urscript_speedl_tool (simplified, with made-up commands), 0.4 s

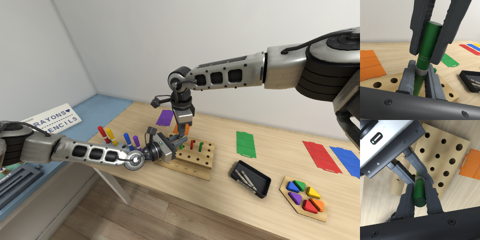R 4 342 336, 0 100 0, -24 0 97, 18. L 12 386 341, 79 14 60, 61 -1 -79, 17. Base. Head 5 40. Camera 515, 0 64 76, 100 0 0

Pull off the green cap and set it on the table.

right: speedl(in_tool([0.000, 0.000, -0.024, 0.00, 0.00, 0.00]), a=5)
right: rq_move(255)
left: speedl(in_tool([0.000, 0.000, 0.000, 0.00, 0.00, 0.00]), a=5)
left: rq_move(255)
set_base([0.000, 0.000, 0.000])
set_head([0.00, 0.00])
